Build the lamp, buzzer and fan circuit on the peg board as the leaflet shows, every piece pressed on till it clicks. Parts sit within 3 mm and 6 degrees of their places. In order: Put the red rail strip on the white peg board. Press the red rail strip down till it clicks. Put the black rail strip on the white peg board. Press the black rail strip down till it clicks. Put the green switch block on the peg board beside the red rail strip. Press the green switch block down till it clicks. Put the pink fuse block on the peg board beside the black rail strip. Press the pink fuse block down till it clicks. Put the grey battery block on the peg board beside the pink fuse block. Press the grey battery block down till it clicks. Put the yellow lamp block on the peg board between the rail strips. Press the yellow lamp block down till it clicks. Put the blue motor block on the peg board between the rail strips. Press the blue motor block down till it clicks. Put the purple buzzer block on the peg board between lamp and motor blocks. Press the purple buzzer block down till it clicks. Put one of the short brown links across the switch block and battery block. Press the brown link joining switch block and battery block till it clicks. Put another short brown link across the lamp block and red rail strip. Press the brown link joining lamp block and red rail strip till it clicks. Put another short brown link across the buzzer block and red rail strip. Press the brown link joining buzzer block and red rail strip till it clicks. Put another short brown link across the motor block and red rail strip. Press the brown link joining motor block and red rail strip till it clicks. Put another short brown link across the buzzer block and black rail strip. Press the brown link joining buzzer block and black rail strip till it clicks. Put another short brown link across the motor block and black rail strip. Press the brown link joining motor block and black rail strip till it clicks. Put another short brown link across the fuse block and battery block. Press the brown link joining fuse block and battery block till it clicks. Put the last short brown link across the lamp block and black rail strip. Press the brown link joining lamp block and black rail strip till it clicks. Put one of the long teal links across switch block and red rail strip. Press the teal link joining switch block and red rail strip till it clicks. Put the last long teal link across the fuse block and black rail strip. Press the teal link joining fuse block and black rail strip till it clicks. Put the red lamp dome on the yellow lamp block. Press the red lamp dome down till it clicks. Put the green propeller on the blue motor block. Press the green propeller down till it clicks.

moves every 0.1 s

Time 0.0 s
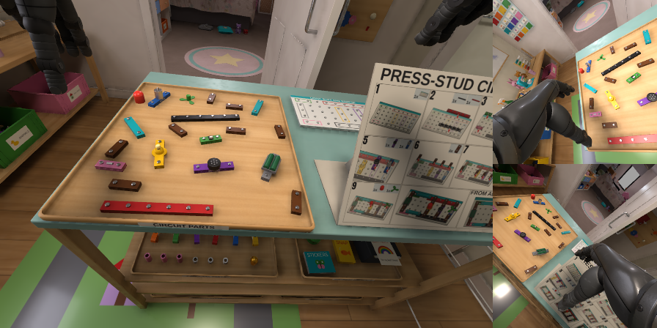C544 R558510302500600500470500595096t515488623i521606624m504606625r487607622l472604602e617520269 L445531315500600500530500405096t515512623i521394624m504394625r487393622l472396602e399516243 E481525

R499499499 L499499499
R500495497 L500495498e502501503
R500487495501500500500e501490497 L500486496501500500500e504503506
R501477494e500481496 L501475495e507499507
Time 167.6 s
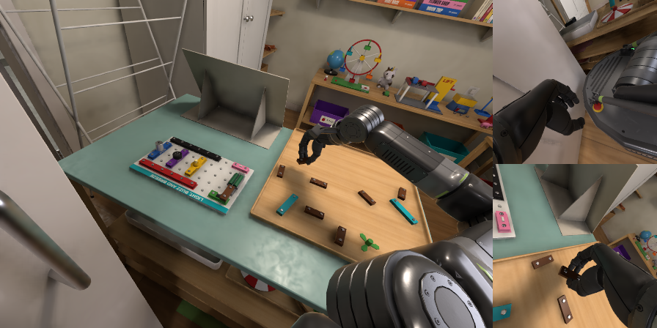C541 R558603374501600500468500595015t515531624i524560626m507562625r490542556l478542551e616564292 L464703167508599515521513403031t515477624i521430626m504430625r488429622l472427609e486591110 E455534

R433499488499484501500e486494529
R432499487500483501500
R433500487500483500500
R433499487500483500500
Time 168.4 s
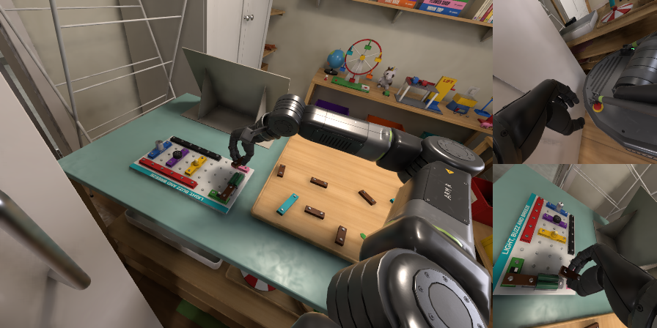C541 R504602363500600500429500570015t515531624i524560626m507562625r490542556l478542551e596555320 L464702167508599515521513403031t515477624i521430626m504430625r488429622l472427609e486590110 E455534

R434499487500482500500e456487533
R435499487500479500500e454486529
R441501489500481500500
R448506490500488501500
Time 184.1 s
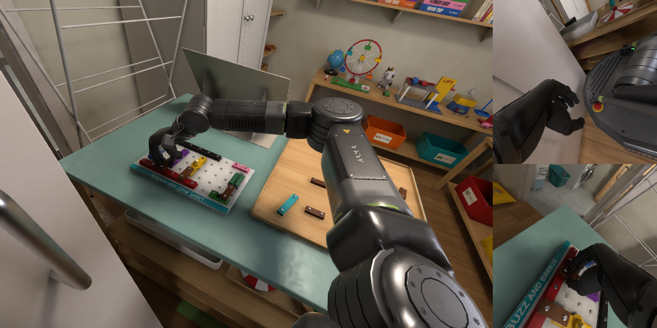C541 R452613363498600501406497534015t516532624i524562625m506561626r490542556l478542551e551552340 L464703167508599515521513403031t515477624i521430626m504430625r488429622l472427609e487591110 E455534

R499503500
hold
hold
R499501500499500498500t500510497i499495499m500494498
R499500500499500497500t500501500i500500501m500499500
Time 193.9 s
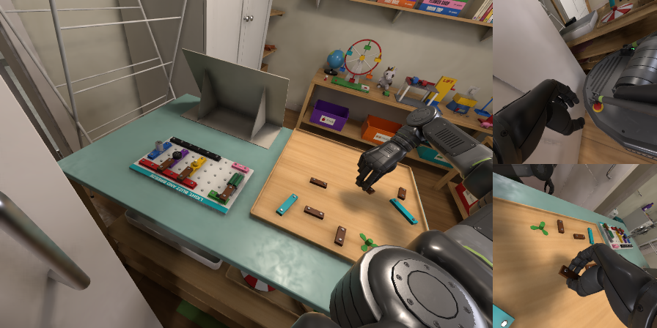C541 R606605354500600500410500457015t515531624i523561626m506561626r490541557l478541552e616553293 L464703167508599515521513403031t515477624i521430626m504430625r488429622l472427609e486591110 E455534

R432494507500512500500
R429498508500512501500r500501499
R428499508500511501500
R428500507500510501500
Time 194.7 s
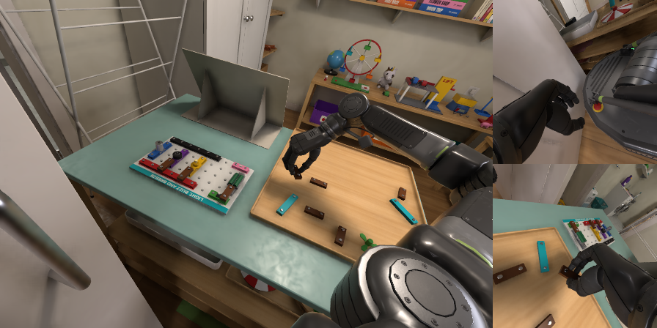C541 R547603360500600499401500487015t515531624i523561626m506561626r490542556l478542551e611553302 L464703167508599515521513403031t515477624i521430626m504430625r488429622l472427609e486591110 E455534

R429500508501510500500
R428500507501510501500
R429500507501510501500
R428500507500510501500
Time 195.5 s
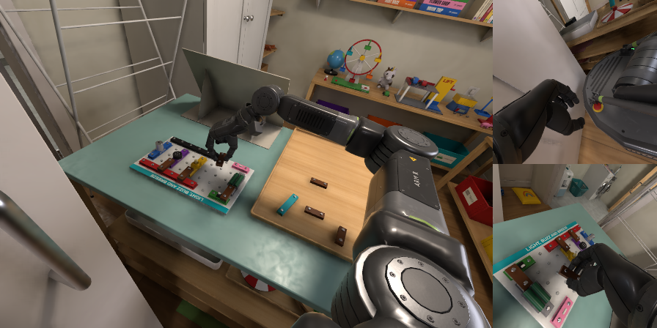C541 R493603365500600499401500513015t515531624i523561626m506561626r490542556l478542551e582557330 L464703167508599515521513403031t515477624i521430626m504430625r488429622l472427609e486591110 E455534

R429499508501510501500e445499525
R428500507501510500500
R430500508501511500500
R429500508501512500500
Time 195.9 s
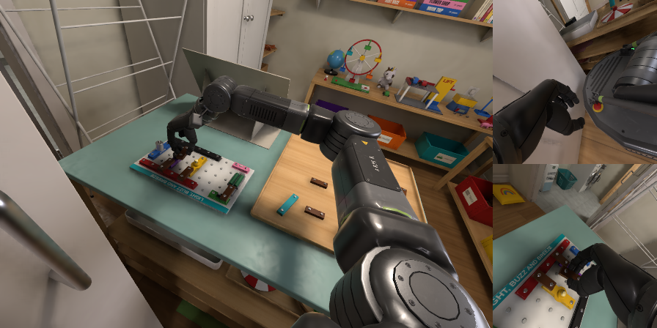C541 R461603368500600499404500529014t514531624i524560625m506561626r490543556l478542551e558557339 L464703167508599515521513403031t515477624i521430626m504430625r488429622l472427609e487591110 E455534

R434502508501511500500
R442505506501508500500e443498502
R458509505
R476514504501502500500
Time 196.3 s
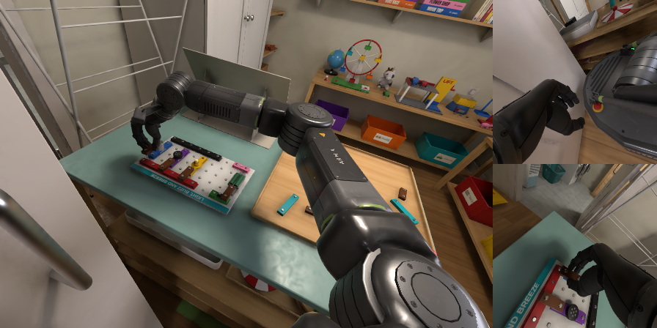C541 R438604370500600499408500539014t514531624i524560625m506561626r490543556l478542551e536557340 L465703167509598515521513403031t515477624i521430626m504430625r488429622l472427609e487590110 E455534

R490514503
hold
hold
hold
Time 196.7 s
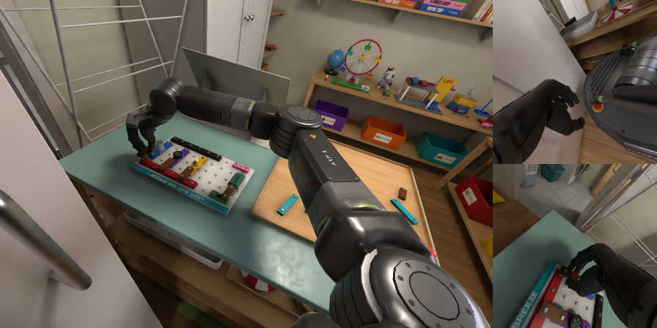C541 R435608370500600500408500540014t514531624i524560625m506561626r490543556l478542551e532559340 L465702167508599515521513403031t515477624i521430626m504430625r488429622l472427609e487590110 E455534

hold
R500500500
R501500500
hold
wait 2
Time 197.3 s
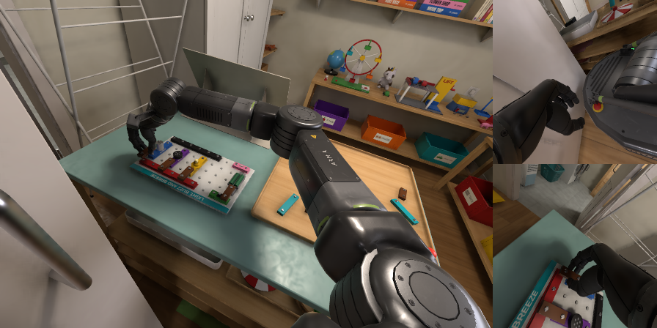C541 R435608370500600500408500540014t514531624i524560625m506561626r490543556l478542551e533559340 L465702167508599515521513403031t515477624i521430626m504430625r488429622l472427609e487590110 E455534

R500501501501503501500
R500503501503505501500t503520494i498490497m500489495
R500507501
R500508500
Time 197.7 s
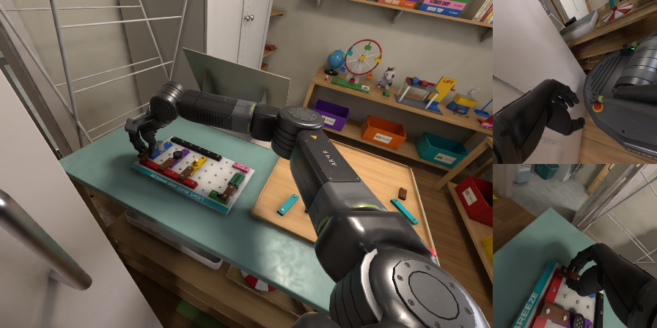C541 R435610371499600503410498544015t515531624i524560626m507561625r490543556l478542551e534559340 L465702167508599515521513403031t515477624i521430626m504430625r488429622l472427609e487590110 E455534

R500508500
R500506500
R500505500
R500504500
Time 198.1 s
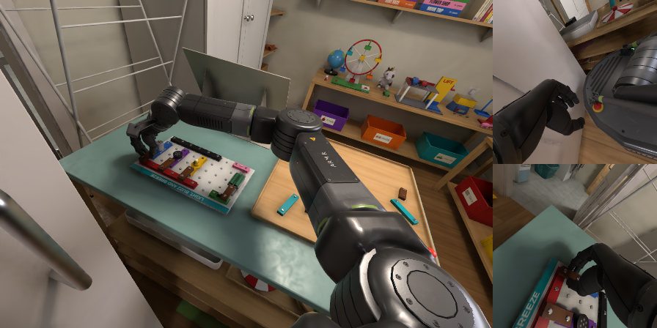C541 R435612371499600503410498544015t515531625i524560626m507561625r490543556l478542551e534560340 L465702167508599515521513403031t515477624i521430626m504430625r488429622l472427609e487590110 E455534

R500503500
R500503500
hold
hold
R500501500498500499500t502516495i498493497m499492496
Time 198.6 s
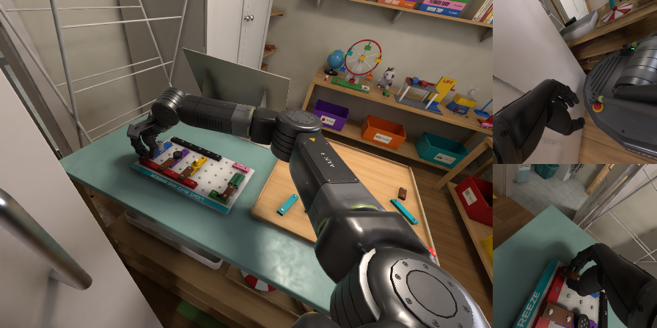C541 R435613371499600503410498544015t515531625i524560626m507561625r490543556l478542551e533561340 L465703167508598515521513403031t515477624i521430626m504430625r488429622l472427609e487591110 E455534

R499500500497500499500t501505499i499497499m500497499
Rt500499500i500501500m500501500
Rt500499500m500501500
Rt500499500i500502500m500502500
Rt500498500i500503500m500502500
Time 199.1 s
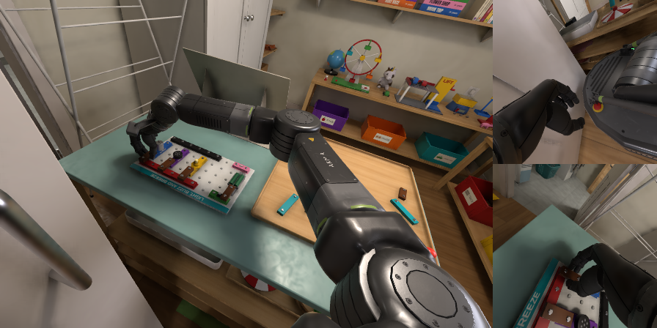C541 R435613371500600500410500544019t515529625i524562626m507563625r490543556l478542551e533561340 L465702167508599515521513403031t515477624i521430626m504430625r488429622l472427609e487590110 E455534

R500499500t500496500i500505500m500504500
Rm500504500
Rt500499500r500500503l500499501
R500498500i500502500m499502500r500498506l501498505
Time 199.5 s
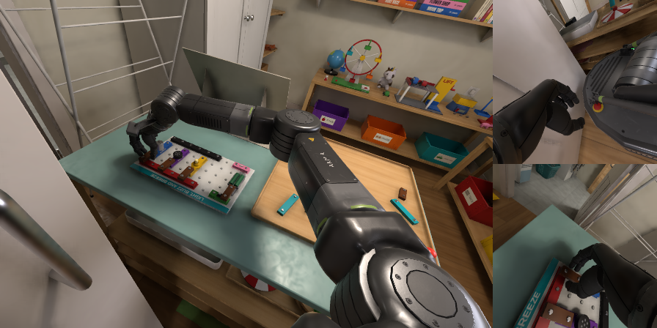C541 R435613371500600500410500544026t515525625i524567626m507566625r490543556l478542551e533561340 L465702167508599515521513403031t515477624i521430626m504430625r488429622l472427609e487590110 E455534

R500493500t500499500m499502500r500499504l500498504
R501488500t500499500r500498505l501499506
R506489498
R510494495r500498503l501500504
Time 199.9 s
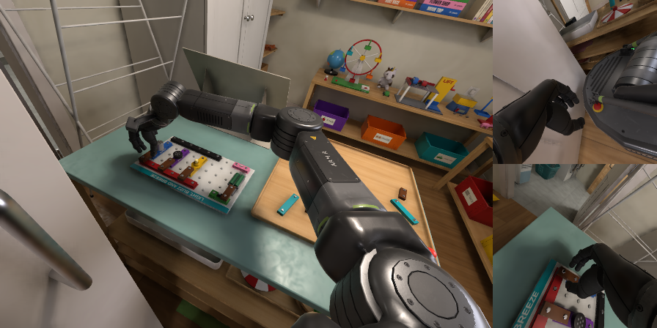C541 R436610370500600500410500544028t515525625i524568626m506569626r490541563l479539557e534559340 L465702167509598515521513403031t515477624i521430626m504430625r488429622l472427609e487590110 E455534

R511498494r500500502
R508500495r500500502
R505502497
R502504499
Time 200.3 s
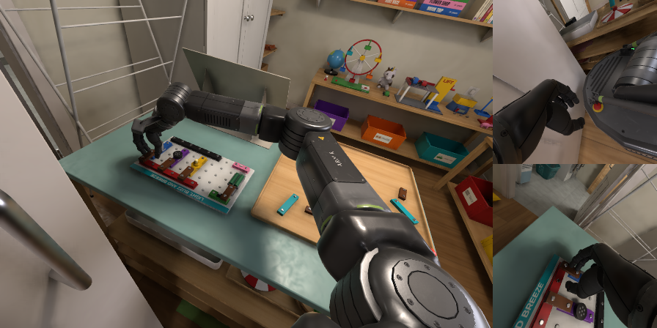C541 R440609369500600500410500544029t515525625i524568626m506569626r490540566l479539559e538559340 L465702167508599515521513403031t515477624i521430626m504430625r488429622l472427609e487590110 E455534

R500506500
R500508500e499500500
R500509500
R500512500
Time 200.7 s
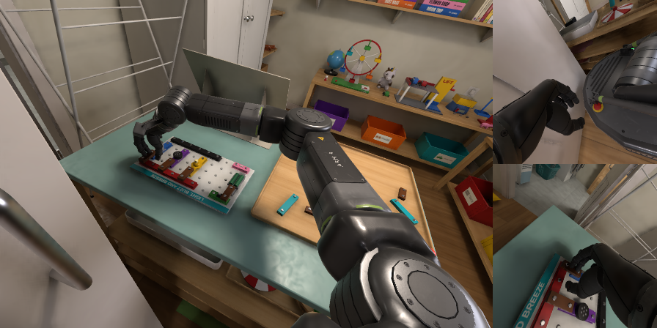C541 R440611369499600501410499544028t515525625i524568625m506568625r490540566l479539559e538560341 L464703167508599515521513403031t515477624i521430626m504430625r488429622l472427609e487591110 E455534

R501515500i500502500
R501517500
hold
Ri500504502m501503502
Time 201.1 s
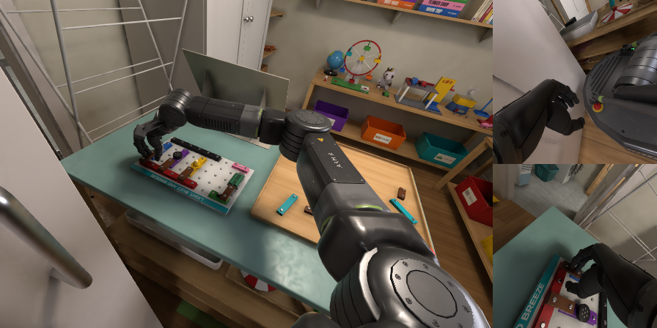C541 R439612370497600501410497544026t515525625i524566624m506566624r490540566l479539559e538561341 L464703168508598515521513403031t515477624i521430626m504430625r488429622l472427609e486591111 E455534

Ri500505502m501504502
hold
R502516499i500506502m501505502
R502510499i500507502
R502499499m501506503
R503489500i501508502m500506502
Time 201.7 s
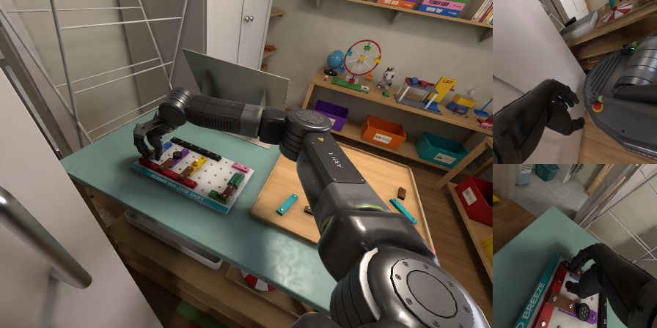C541 R439611369498600501410497544028t515525625i523567625m507568625r490540566l479539559e538560341 L464703168508598515521513403031t515477624i521430626m504430625r488429622l472427609e486591111 E455534

R505480500i501507502m500505502
R519476499500503499500i500499500m499500500
R541482498500510500500i500496499m500497499
R557490498500517500500e553491496
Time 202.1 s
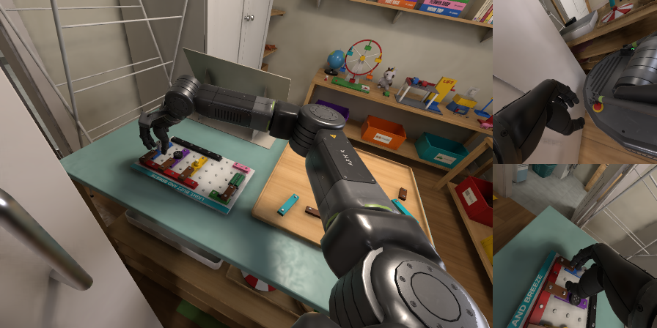C541 R446604368500600501412500547033t515525625i524573627m506572627r490540566l479539559e547557340 L465702167509598515521513403031t515477624i521430626m504430625r488429622l472427609e487590110 E455534

R562496498499522500500i500498499m500498499e555493492
R563499498499524500500e554496488
R566501497499524499500
R567501497500522499500
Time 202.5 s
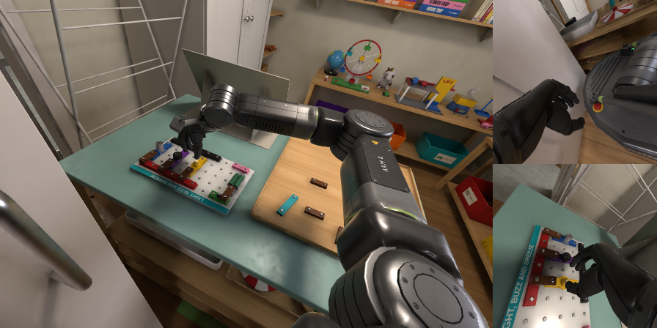C541 R474603367499600500433499574030t515525625i524570625m506570626r490540566l479539559e569555336 L464703167508599515521513403031t515477624i521430626m504430625r488429622l472427609e486591110 E455534

R567500498500522499500
R566500498499522499500
R567500498499522499500
R567500497499522499500
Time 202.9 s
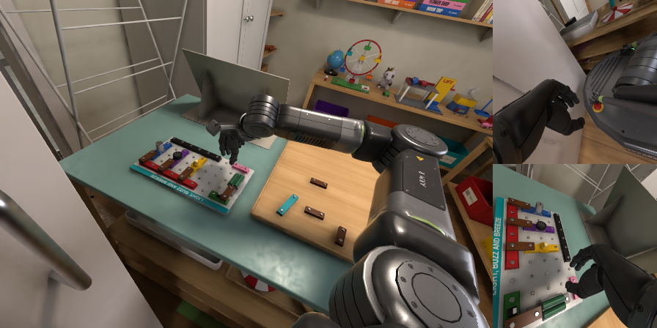C541 R502603366499600500460500591030t515525625i524570625m506570626r490540566l479539559e590556326 L464703167508599515521513403031t515477624i521430626m504430625r488429622l472427609e486591110 E455534

R567500498500522500500
R566501498500521500500e539502462
R567501498499522499500
R566500497499522499500
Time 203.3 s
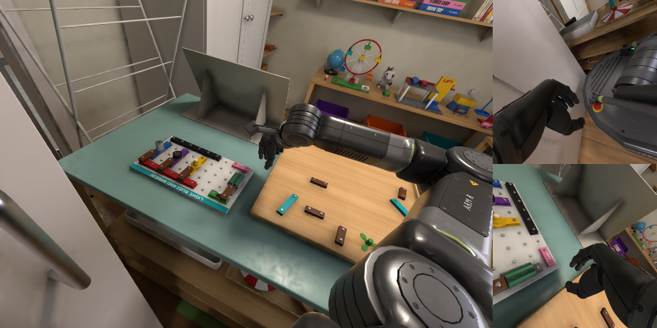C541 R531603365499600500490500600030t515525625i524570625m506570626r490540566l479539559e606555309 L464702167508599515521513403031t515477624i521430626m504430625r488429622l472427609e486590110 E455534

R566499497500521499500
R565499497500523499500e522502461
R562499498500526499500e518503466
R556501499499523500500e513502471
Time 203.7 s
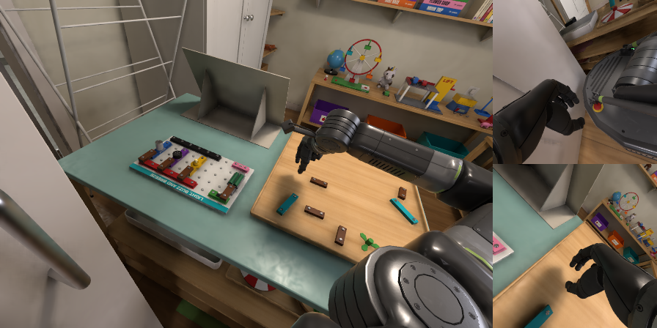C541 R558603364499600501524500597030t515525625i524570625m506570626r490540566l479539559e616556293 L464702167508599515521513403031t515477624i521430626m504430625r488429622l472427609e486590110 E455534

R550502499499517500500e512500471
R539505498500510499500e509500475
R524507499
R512507500500501499500
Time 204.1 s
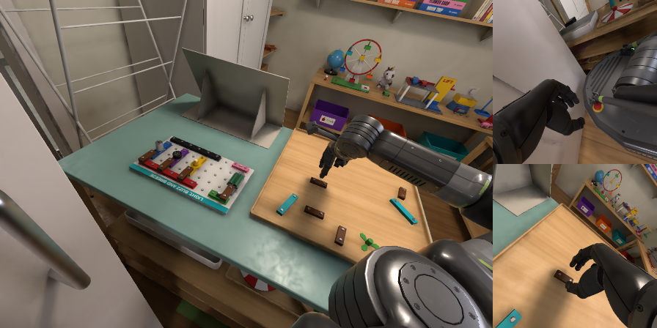C541 R575605364500600500540500592030t515525625i524570625m506570626r490540566l479539559e620556284 L464702167508599515521513403031t515477624i521430626m504430625r488429622l472427609e486591110 E455534

hold
hold
R498499500
hold
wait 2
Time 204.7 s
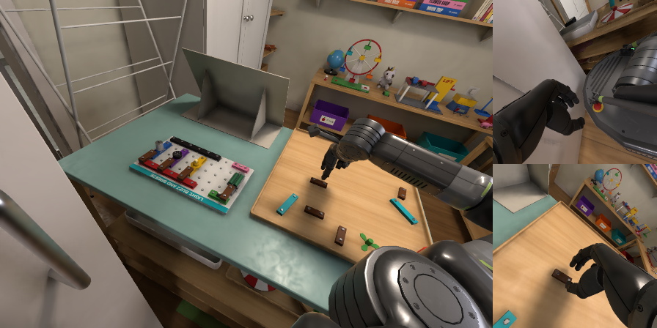C541 R576606364500600500540500592030t515525625i524570625m506570626r490540566l479539559e620556283 L464702167508599515521513403031t515477624i521430626m504430625r488429622l472427609e486591110 E455534

R498499500
R497499500
hold
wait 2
R500505502
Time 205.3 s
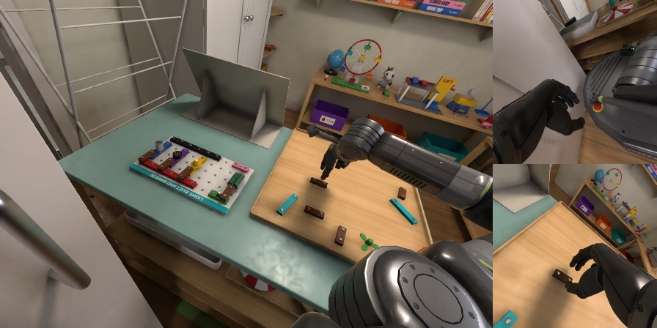C541 R576606364500600500540500592030t515525625i524570625m506570626r490540566l479539559e620556283 L464702167508599515521513403031t515477624i521430626m504430625r488429622l472427609e486591110 E455534

R501512503
R500519502
R499521501
R499519500
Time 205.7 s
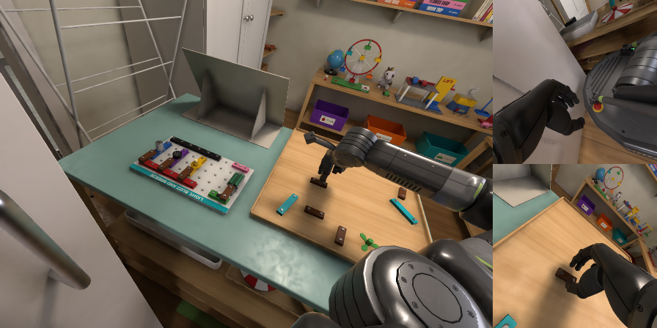C541 R576613365500600500540500592030t515525625i524570625m506570626r490540566l479539559e620555284 L464702167508599515521513403031t515477624i521430626m504430625r488429622l472427609e486591110 E455534

R499514500500501500500t500504500i500498500m500497500
R499508500t500506500i500495500m500495500
R499503500t500506500m500495500
R500501500t500506500i500495500m500494500
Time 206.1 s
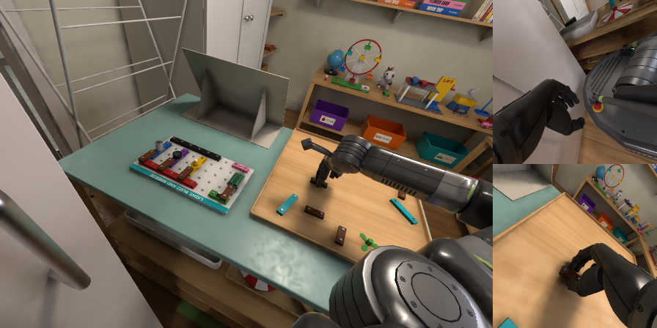C541 R576617364500600500541500591021t515530625i524566625m506565626r490540566l479539559e619555285 L464702167508599515521513403031t515477624i521430626m504430625r488429622l472427609e486591110 E455534

Rt500506500i500495500m500494500
Rt500501500i500495500m500497500
Rt501506498i500498499m500498498
Rt501514495i499496498m500495497r500500498l500500498
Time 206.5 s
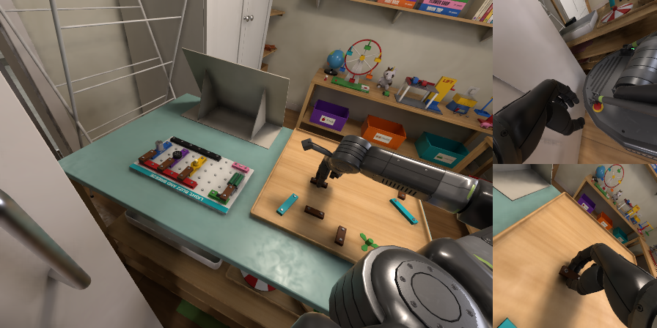C541 R576617365500600500541500591017t515530625i524562626m506562626r490540566l479539559e619555285 L464702167508599515521513403031t515477624i521430626m504430625r488429622l472427609e486591110 E455534

Rt502522492i498493497m499492496r500500497
Ri498491497m499490496l501500497
Rr500500497
Ri499490497r500500497l501501498
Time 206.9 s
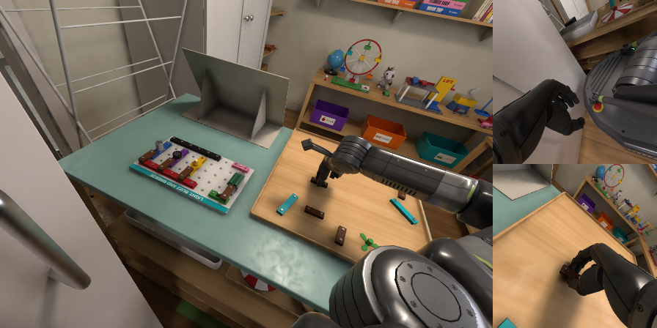C541 R576618365500600500541500591015t515533624i523563625m506563625r490540563l479539557e619555285 L464702167508599515521513403031t515477624i521430626m504430625r488429622l472427609e486591110 E455534

Rl500500498
Rr500500497l500500498
R498492500e501503497
R498481500r500501497l500501498e502503495
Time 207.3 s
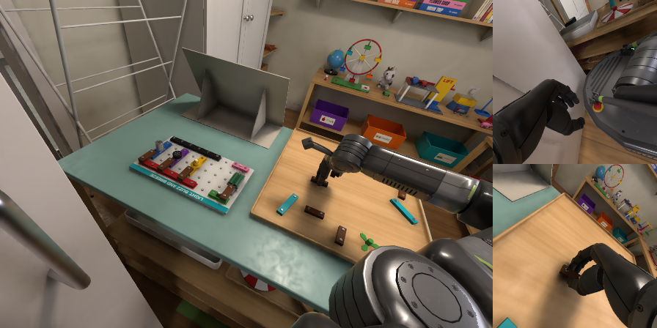C541 R576615364500600500541500591015t515533624i524563625m506563625r490540559l479540554e620555284 L464702167508599515521513403031t515477624i521430626m504430625r488429622l472427609e486590110 E455534

R489471502500499500500e499501503
R472464506500497500500e493500519
R456469509500489499500r500501498l500501498e490500527
R449482511500477499500e489500526
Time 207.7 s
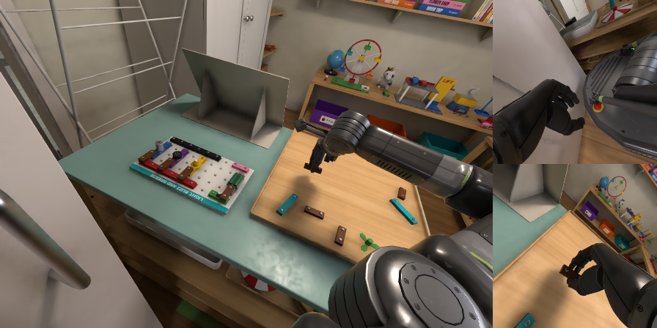C541 R567604367500600500535500594015t515533624i524563625m506563625r490541557l478541552e617556291 L464703167508599515521513403031t515477624i521430626m504430625r488429622l472427609e486591111 E455534

R443494511500470500500e488500525
R437497513500469500500r500502499e482499533
R433500514500471500500
R430499515500472500500
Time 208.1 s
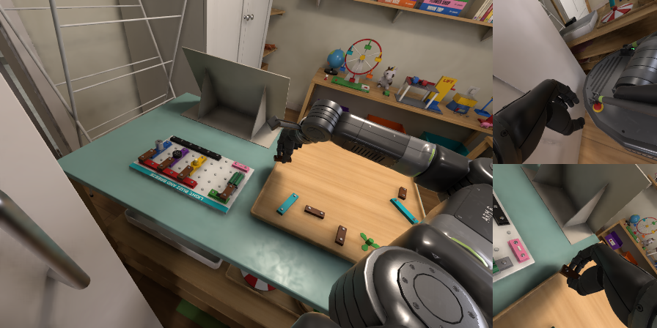C541 R539602372500600500488500599015t515533624i524563625m506563625r490543556l478542551e610555304 L464702167508599515521513403031t515477624i521430626m504430625r488429622l472427609e486590110 E455534

R430500514500473500500
R429499514500472501500
R431499514500472501500
R430499515500472501500e458498536
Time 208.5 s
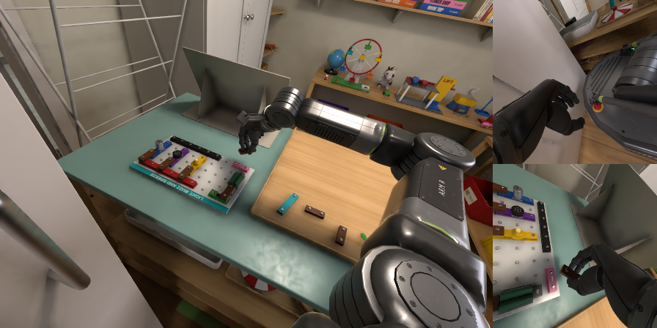C541 R513602377500600499454501589015t515533624i524563625m506563625r490543556l478542551e595555321 L464702167508599515521513403031t515477624i521430626m504430625r488429622l472427609e486590110 E455534

R431500514501473500500e454497533
R430499515501472500500e449497531
R434500514500471500500
R439499513500469501500
